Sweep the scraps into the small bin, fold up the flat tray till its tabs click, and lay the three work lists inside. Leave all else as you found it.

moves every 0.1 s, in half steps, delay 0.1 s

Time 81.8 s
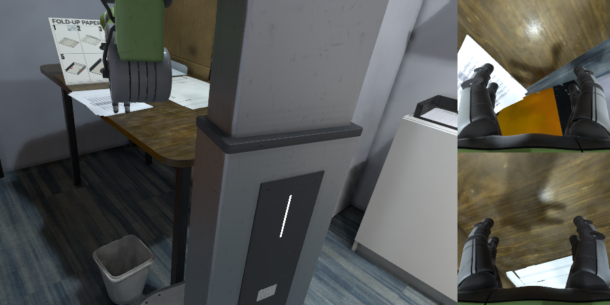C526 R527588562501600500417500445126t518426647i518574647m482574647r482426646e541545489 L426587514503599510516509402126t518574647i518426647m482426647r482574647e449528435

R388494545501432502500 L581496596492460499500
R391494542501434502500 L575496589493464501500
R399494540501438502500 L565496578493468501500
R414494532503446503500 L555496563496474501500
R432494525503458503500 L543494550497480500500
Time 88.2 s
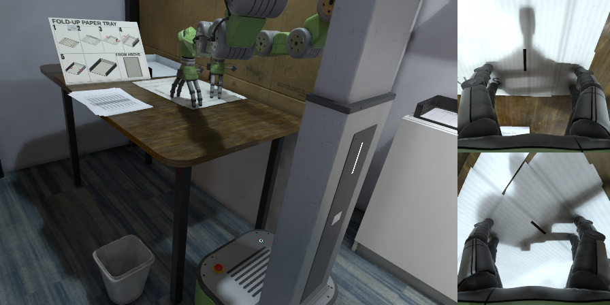C526 R495603625500600500505500400126t518426647i518574647m482575647r482426646e544533565 L464603582500600500574500433126t518574646i518426647m482426647r482575646e491529510

R507508459500508500500 L495508470500510500500
R511508445500512500500 L493506458500512500500
R513506436499514498500m500499500r500501501 L494506450500514500500
R513508433499514498500 L492508448500514500500t501500500
R513508430500514500500 L492508448498516501500
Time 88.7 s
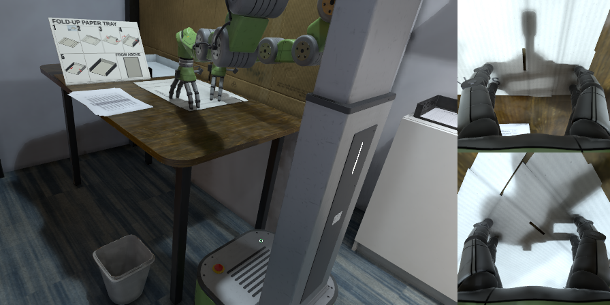C526 R497603615499600500497500400126t518425646i518574647m482574647r482425646e548539557 L463603575500600501568501427126t518574646i518426646m482426646r482575646e492534503

R515508432499514498500i500501500r500502501 L492508451498516501500r500498500
R515508432499516498500 L493508453498514501500t500499501r500498501
R512508434500516497500t500502500r500502500 L493506453500514500500
R512508431499514498500 L493508453499516498500
R513506433499514498500r500502500 L495508454500516500500r500498501
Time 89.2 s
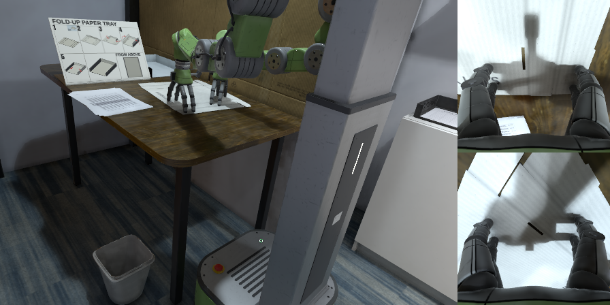C526 R500603599499600501483501401126t518426646i518574647m482574646r482426647e555545544 L461604563500600501558501419126t519575647i518426646m482425646r482575646e493540493

R513508433499514498500t500501501 L495508454498514501500t499498500m500501501
R513508433499514498500m500501500 L496508453498514501500
R513508433499514498500 L496508456500516500500i500501501m500502501
R512508434499516498500r500501501 L496508456500516500500
R512508434499516498500i500499500 L496508456500514500500i500502501
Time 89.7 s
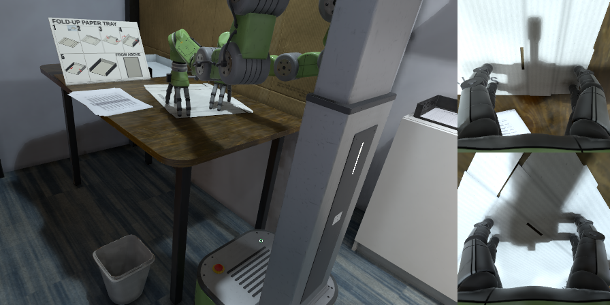C526 R503603582499600501470500405126t518426647i518575647m482574647r482426646e562547532 L459604552500600501546500411126t519574646i518425646m482425646r482574647e495544484

R510508433499514498500 L496508456500514500500m500503501
R510508433499514498500i500499499 L496508456498516501500
R510508433499516498500 L495508457498516501500t499500501i500502501
R509508431499516498500 L495508457500516500500
R508508432499514498500 L495508457500516500500
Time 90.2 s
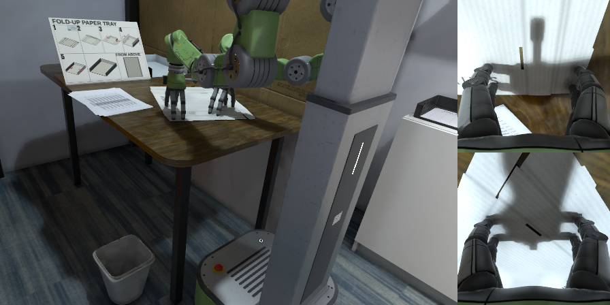C526 R505603565499600501457500410126t518426647i518574646m482574646r482426647e570548523 L458603542500600500534500406126t518574647i518425647m482426647r482574647e497547476

R506508434499514498500t501502501i500500501 L495508457500516500500m500502500
R505508432499516498500m500499501 L493508458500516500500i500502500
R505508432499516498500 L491508460500516500500
R503508434497516497500 L491508460500518500500i500502500
R500508433497516497500i500499501 L491508460500518500500t500499500
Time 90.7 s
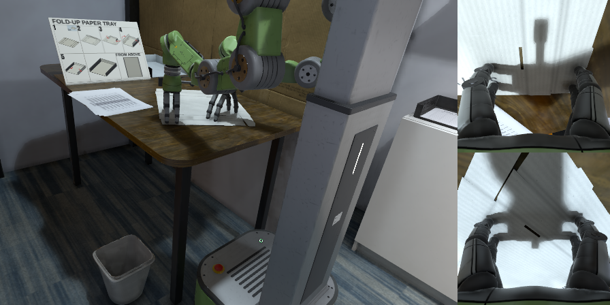C526 R506603549499600501445500417126t519426647i518575646m482575647r482426647e577547517 L456603532500600500521500402126t518574647i518426647m482427646r482574647e499549469

R499508432499516498500t500502500 L490508461500516500500m500500501
R498508433499516498500m500498500 L488508462500516500500
R495508433499516498500 L487508461500518500500t500499500
R495508433499514498500 L487508464500516500500
R494508439499514498500t500502501 L488508465500514500500t500500499m500501500
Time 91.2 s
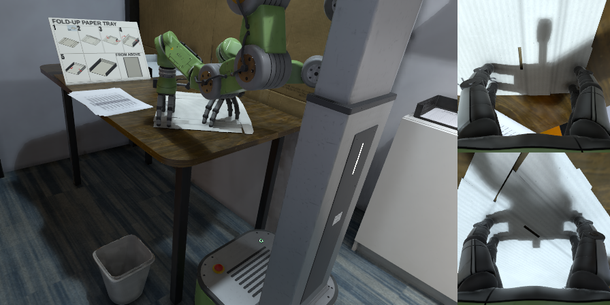C526 R505603532499600501433500426126t519426646i518574647m482574647r482426647e580545514 L453603523500600500506500400126t518573647i518426646m482426647r482573647e500551463

R496508453499510498500 L489508472500512500500
R498508467499506498500 L493508480500508500500t501500500i500501501
hold
Lt500501500
R502508496 Lt500501500
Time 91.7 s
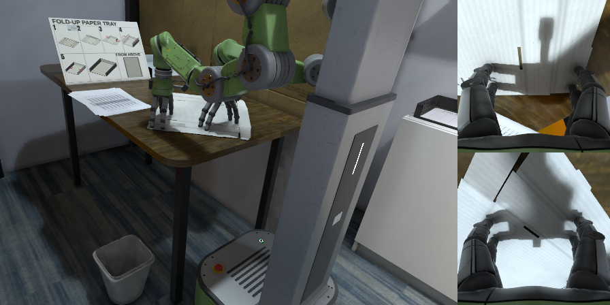C526 R503603522499600500427500432126t519426646i518574647m482574646r482425646e580544513 L451603518500600500497500400126t519573646i518426647m482426646r482573647e501552461

hold
R503506495 Lr500500499
R502492496 L499500496
R501476502i500500499r500503500e496504501 L499488496
R492466531500486500500r500501500 L500474500r500501500
R484468564500472500500t500499500m500501500r500499500 L501464513
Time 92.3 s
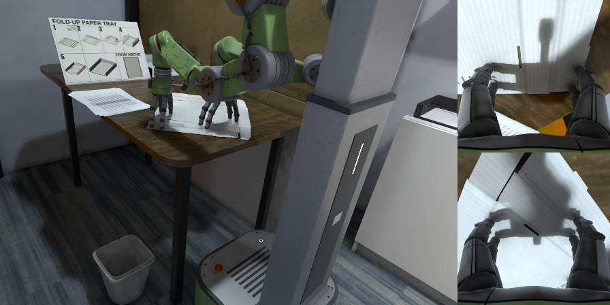C526 R503600523500600500428500430126t519428647i518573647m482573647r482428647e580544513 L450602518500600500497500400126t519574646i518427647m482427647r482573646e501552461

R476482598500458500500i500501500r500498500 L500472537i500499500m500499500
R470498621500450500500 L497488561500498500500
R466502635503444500500 L496500575500496500500
R466502635503444500500 L496502578500496500500
R467500630503446500500 L498504568500496500500
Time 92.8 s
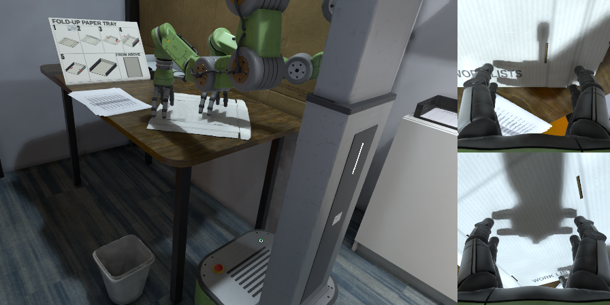C526 R495598553500600499464499407126t519426647i518574646m482575646r482426647e567545520 L450598531500600500499500400126t519574646i518426647m482426647r482574646e496547469

R470502618501450502500 L499506554
R478508596503458503500 L500516534503498500500
R485516568504470502500 L500524516
R492526533504484502500 L501526504
R498530507 L502520499
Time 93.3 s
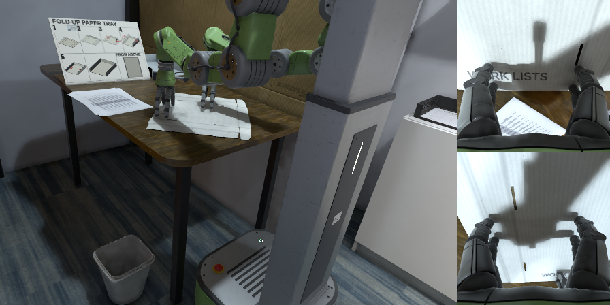C526 R489601578501600499500499400126t519426647i518574646m482574647r482426647e553545535 L449603542501600500501500400126t519574646i518426647m482426647r482574646e492546478

R504522489501502502500 L501510492501504502500
R507508475501508502500 L501508483500506500500
R513508454500514500500r500501500 L498508473500512500500i500501500m500501500
R517508437500518500500t500501500m500499500 L496508461500518500500
R521508423499520498500 L496508453500520500500t499500501r500499501
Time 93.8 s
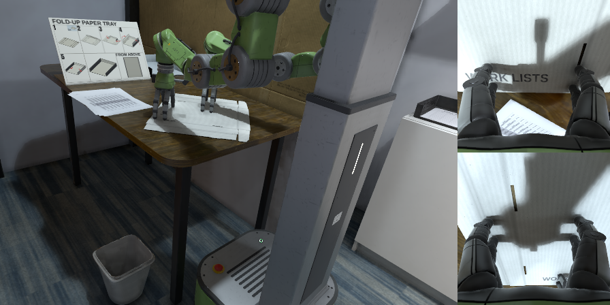C526 R490603573499600500495500400126t519425646i518574647m482574647r482425646e555548533 L448604539500600501495501400126t519574646i518425647m482425646r482574646e493548477

R521508418499522498500 L498508452500522500500i500502500
R521508418500522497500r500502501 L499508453500524500500m500502501
R521508421500522497500t500502501 L499508456499524498500t499499500
R521508421499522498500m500501500 L499508456499522498500
R521508421499522498500 L499508456500522500500t499499500
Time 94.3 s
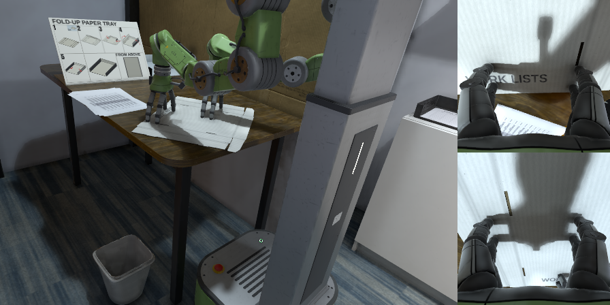C526 R496603551499600500473500404126t518425646i518574647m482573647r482425646e567549521 L448604527500600500474500404126t518574647i518426646m482425646r482574647e496551468

R520508419499522498500 L502508456500524500500
R520508419499522498500 L504508456500524500500
R520508419499522498500t500502501r500502501 L506508455500522497500i500502501
R517508419499522498500 L506508455500522497500t500500499
R517508419499522498500t500503501 L504508456500522500500
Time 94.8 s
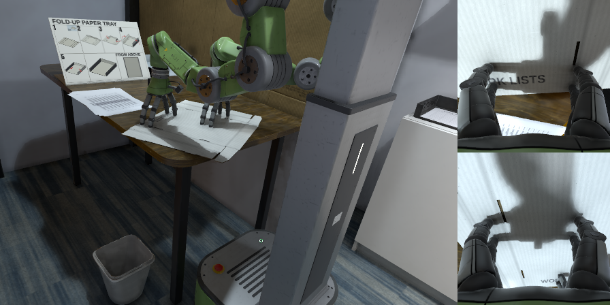C526 R500603531499600501455500411126t518425646i518574647m482574647r482425647e575547515 L448603517500600500455500411126t518573647i518426646m482425647r482574647e500553461

R517508419499522498500 L507508457500522500500t501500500
R517508419499522498500r500503500 L509508458499522498500
R517508419499522498500 L510508457499522498500t501501500
R516508417499520498500t501503500 L510508457499522498500i500502501m500502500
R516508417499520498500t501503501r500502501 L510508457499520498500
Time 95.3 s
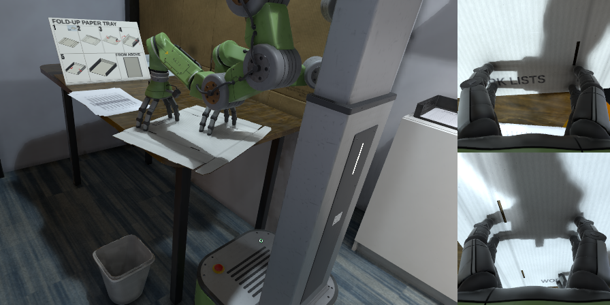C526 R503603513499600501440500420126t518426646i518574646m482574646r482427646e580546513 L450603508499600501440500420126t518574647i518426646m482426647r482574647e504555456

R514508422499520498500r500501501 L511508458499520498500r500500499
R514508427499520498500 L511508461499520498500i500501501m500502501
R511508443499514498500 L509508468499514498500
R508508461499508498500r500501501 L507508478499510498500t500501500
R504508478 Li500502501
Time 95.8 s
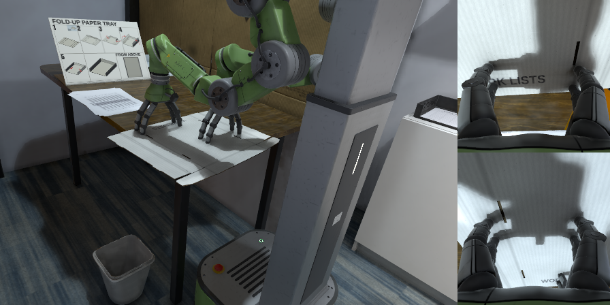C526 R506603496499600501428500430126t518426646i518574646m482574646r482427647e581544511 L452604500499600501428500430126t519574646i518426647m482426646r482574646e509556450

R504508489499502498500m500499501 Lr500500501
Rt501503501 Lm500502501
hold
R503510495499502498500i500499501m500499500 L502508493
R503510482499508498500 L503508492500506500500
R504510468499512498500e493514495 L504508489500512500500t500501500m500502501e505502496
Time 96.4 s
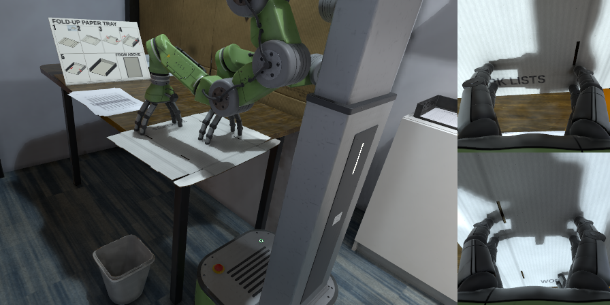C526 R506603494499600500427500432126t519426646i518574647m482574647r482426647e581543511 L452603499500600501427500432126t518574647i518426647m482426647r482574647e509556449

R503510460499516498500 L504508486499516498500e506506495
R503510460499516498500 L505508488499516498500
R503510473i500501500
L502508493
Ri500501499 Lr500499500
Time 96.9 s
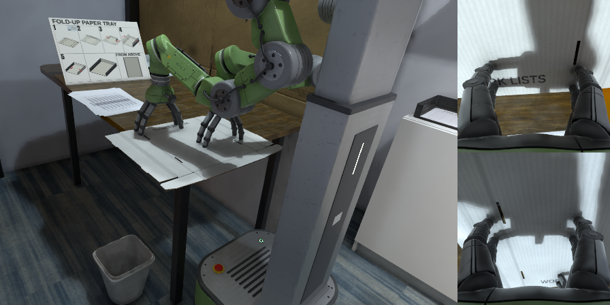C526 R506603487499600500421500439126t519426646i518573647m482573647r482425647e579545510 L453603497500600501421500439126t519574647i518426647m482427647r482575647e510557448

Rm500501500
R505506496502502499500r500503501 Li500501500
R510492502i500501499 L502496496m500501501
R520474514t500502501 L502482496r500499501
R541460536t500499500r500500499 L502462499500502500500m500501500
R560458554t499498499r500498499 L503448500t500499500i500499500m500499499
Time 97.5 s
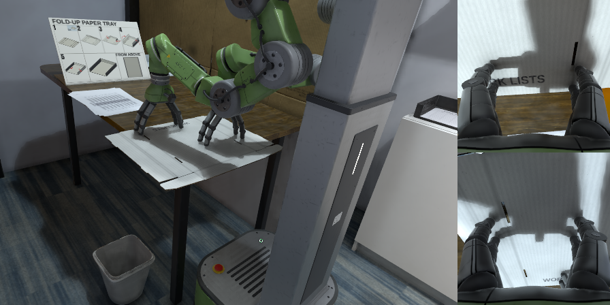C526 R507601488500600501420500440126t519429647i518574646m482575647r482428647e581544511 L453602497500600500421500439126t519575647i518427647m482427647r482574647e510556448

R560468554i500500501 L503452500
R547476542 L503466500
R524488522t500499500 L500482500
R507496508i500499500 Lr500501499
R500500500
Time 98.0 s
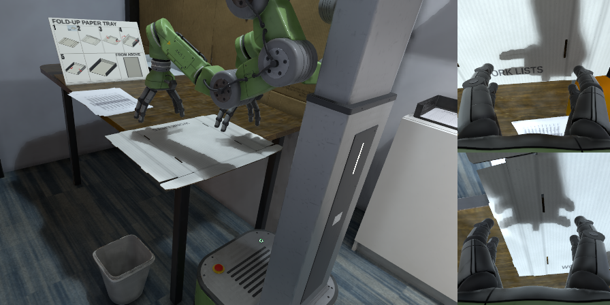C526 R519593499499600500420499440126t518426646i518575647m482575647r482426646e594544514 L453592497500600500420500440126t519574647i518426647m482426647r482573647e509551449

hold
hold
hold
R503502500 L503500500
R503504503 L503500503
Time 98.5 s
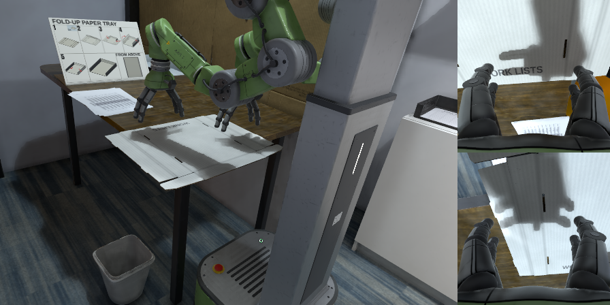C526 R519593500500600501420500440126t518426647i518574647m482575647r482426646e594543514 L453592497500600500420500440126t519573647i518426647m482426646r482574646e509551449

R501502502
hold
L502500499
hold
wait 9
R493500514500492500500e492514497 L500498503500508500500t500495500i500506500m500506500r500494500e500498500
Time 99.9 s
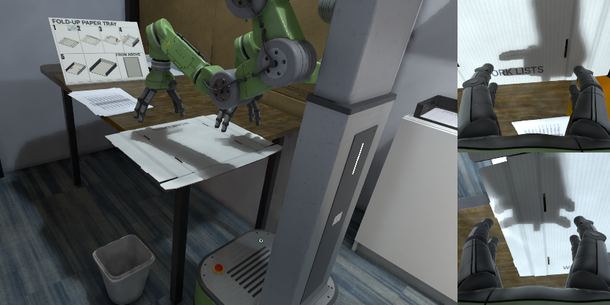C526 R519594500500600501420500440126t518426647i518574647m482575647r482426646e594544514 L453592497500600500420500440126t519573647i518426647m482426646r482574646e509551449

R482498531500482500500e492512497 L499496508501518502500t500489500i500511500m500511500r500488500e495502504
R468498552500470500500 L500494516500528503500t500489500i500511500m500512500r500488500
R454496569500460500500 L499494520500538503500t500491500i500510500m500511500r500489500
R440498589500448500500e470506497 L498492525500552503500t500494500i500510500m500511500r500488500e491498511
R432496604501440502500e469494501 L498490531501560504500t500495500i500510500m500511500r500488500e491498514
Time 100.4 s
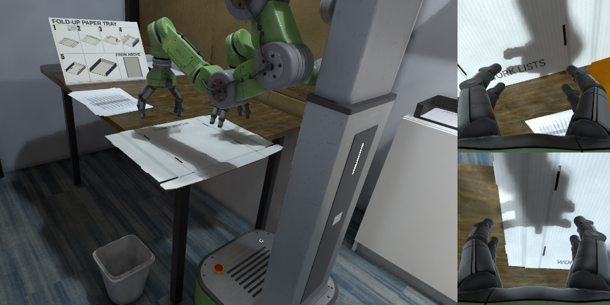C526 R509593515500600499443500418126t518426647i518574647m482575647r482426646e585546512 L452591502498600501406499467101t519559647i518442647m482443647r482557647e507551451

R428496613503436500500 L499490533501564504500t500495500i500510500m500511500r500488500e491498514
R427494614502434499500e445502513 L499490533501566504500t500493500i500510500m500511498r500488496e489502515
R424494614501434502500 L498488534501568504500t500492499i500510496m500512493r500488491
R424494614503434500500e446496526 L499488533500568506500t500492500i500510492m500512488r500487486e489500518
R425494615503432500500 L498488531500566506500t500491497i500512486m500512486r500489488
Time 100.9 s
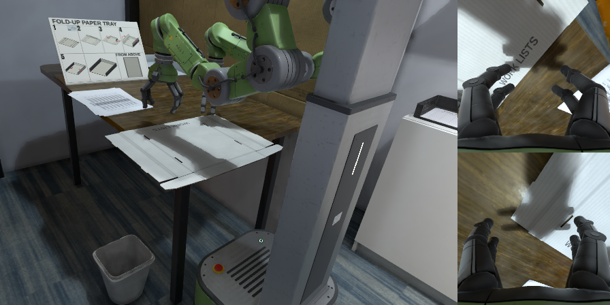C526 R492593543500600499493499400126t518426647i518574647m482575647r482426646e566544518 L451589510496600503402495522077t519549647i518457645m482460642r482538641e505551455

R427494614503434500500 L499490530501562504500t500491494i500512487m500511491r500490493
R425492612503434503500 L500490527503556503500t500491490i500511491m500503495r500497497
R430494609503436503500 L498492523503546503500t500490488i500503497m500502499r500497499
R438494596503444503500 L500494516500532503500t500489490i500503499m500503499e495492507
R448494580503452503500 L501496510500522503500t500491494i500502500m500503500r500498500
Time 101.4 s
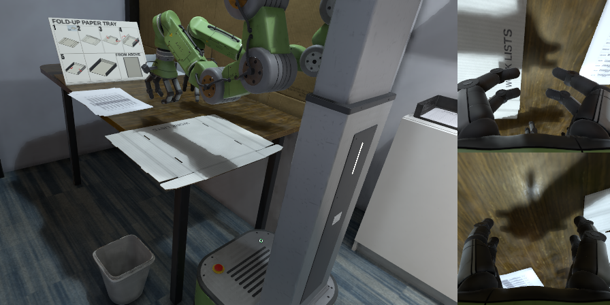C526 R473592572502600499551498414126t518426647i518574646m482575647r482426646e542539535 L450587517494600506426492566046t518533635i518472631m482471631r482528631e502552459

R462494560504464505500 L503496503501512502500t500497502i500505499m500504499r500496499
R476496539504476505500 Lt500497502i500515494m500514494r500485494
R487498519503488503500 Lt500504500i500501500m500501500r500501500
Lt500498497i500496502m500497502r500504502
Lm500493503
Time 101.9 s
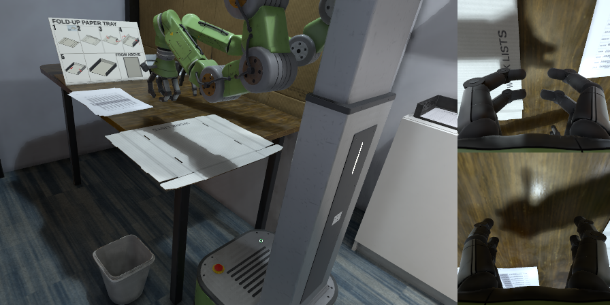C526 R465591584501600500570499428126t518426647i518574646m482575647r482426646e531533545 L451586518494600507431491572036t518529632i518478630m482477630r482523630e502551460

Li500496501r500503501
hold
hold
R502498499
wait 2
B498501500
R502498499 B492504500
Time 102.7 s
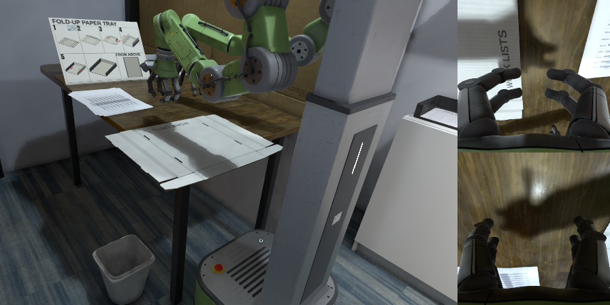C526 R465591584500600500570500428126t518426647i518574646m482575647r482426646e531534545 L451586518494600507431491571036t518526631i518474631m482474631r482526631e502551460

L502498499 B483509500
B474514500
B466518499
B459522499
B452525499
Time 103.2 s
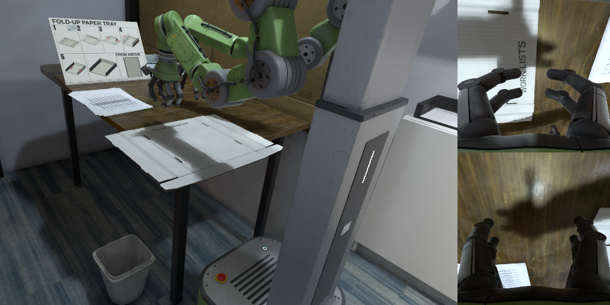C526 R469591571500600500570500428126t518426647i518574646m482575647r482426646e535534534 L455586505494600506431491572036t518526631i518474631m482474631r482526631e505551448

B447528500
B443530500
B440531499
R502498496 B438532499
B438532500
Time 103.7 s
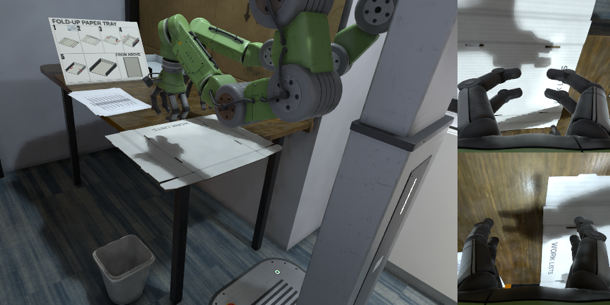C526 R479591539500600500569500428126t518426647i518574646m482575647r482426646e544534503 L464586473494600507431491572036t518526631i518474631m482474631r482526631e514551418

B440532500
B442530499
B447528499
B451526500
B458523500
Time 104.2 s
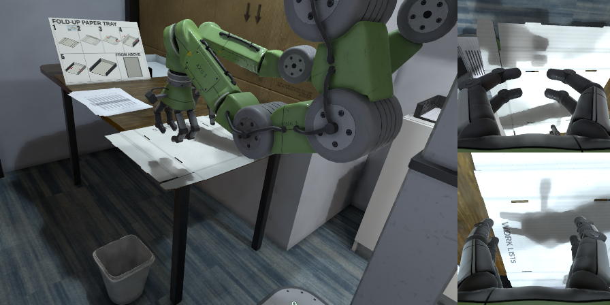C526 R489591505500600500569500428126t518426647i518574646m482575647r482426646e554534469 L474586440494600507431491572036t518526631i518474631m482474631r482526631e524551384

B465518499
B473514499
B481510500
B491505500
hold
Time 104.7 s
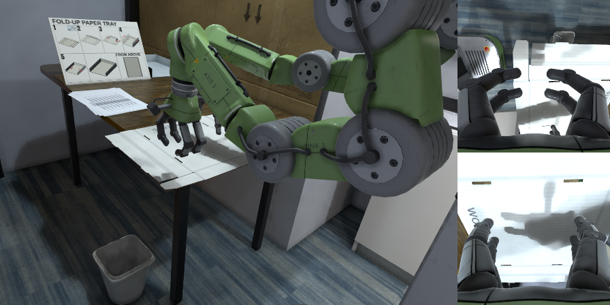C526 R494591489500600501569500428126t518426647i518574646m482575647r482426646e559534450 L479586423494600507431491572036t518526631i518474631m482474631r482526631e530551365

hold
hold
hold
hold
hold
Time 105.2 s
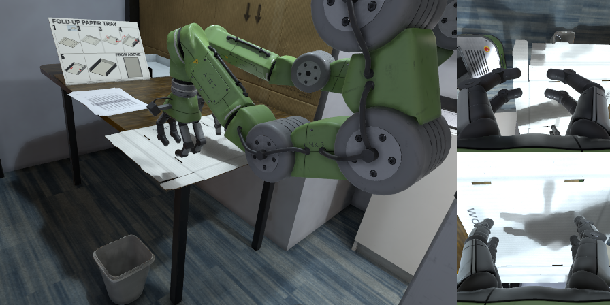C526 R493591490500600500569500428126t518426647i518574646m482575647r482426646e560534450 L479586424494600507431491572036t518526631i518474631m482474631r482526631e530551365

hold
hold
R504512502 L515506505504500505500
R507526502 L535516510511500509500
R508538501e504506502 L560530517516500515500e547534457
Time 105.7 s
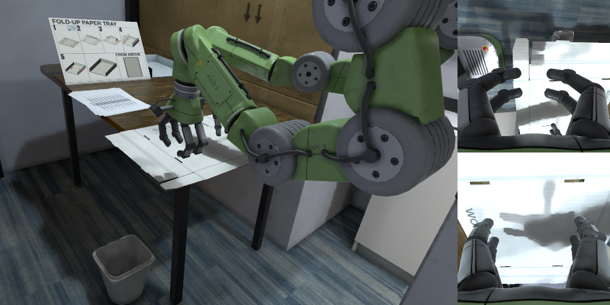C526 R494594490501600500569500428126t518426647i518574646m482575647r482426646e560535449 L482588425491599510431486571036t518526631i518474631m482474631r482526631e533554362

R507542499 L579540524520500520500
R507544499 L590548528524500524500
R503540500 L592554529527502525500
R500534500 L569556525521502519500
R502528499m500499500 L540558518513500512500
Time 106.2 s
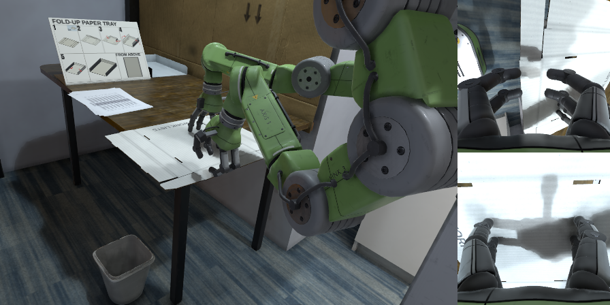C526 R495604490500600500569500428126t518426647i518575646m482576646r482426646e560537450 L501599432473592528437461567036t518526631i518474631m482474631r482526631e544563347

R503530497 L512554516507500505500
Ri500497501m500496501 L492544518
R505530496497502500500 L478526524
Ri500496502m500495502 L472504529
Rm500494503 L479480521496500495500
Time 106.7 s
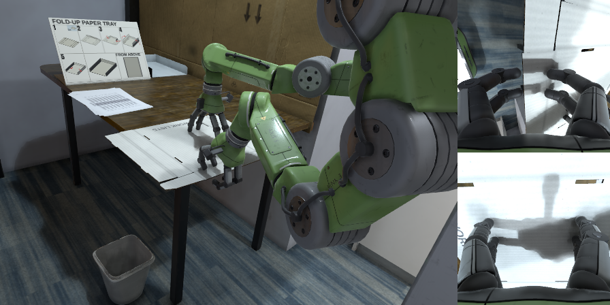C526 R494604490499600501569501428126t518426647i518577645m482577645r482427647e560537450 L502609437470590532438456565036t518526631i518474631m482474631r482526630e545566345

Ri500495503r500499500 L486462515493500492500
Ri500494503m500493503 L486454517489500491500
R505530496t500499500 L478454524488500489500i500503499m500503499
Ri500494503m500492503r500499500 L472458532490500488500i500505498
Rr500499500 L468466539490500488500i500507497m500507497
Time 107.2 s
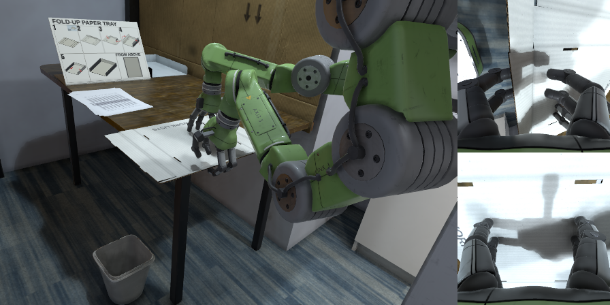C526 R494604490500600500569500427126t519426647i518575646m482576646r482426646e560537450 L497601441477594524436466569042t518526631i518468633m482468633r482526631e541563356

Ri500494502 L464480544488500489500i500509497m500509497
L463496546489498491500i500509496m500510496
Rm500494502 L468510539491498489500i500509497m500510497
Rr500502501 L472516532492498491500i500509497m500510497
Rt500502501 L484512522i500509497
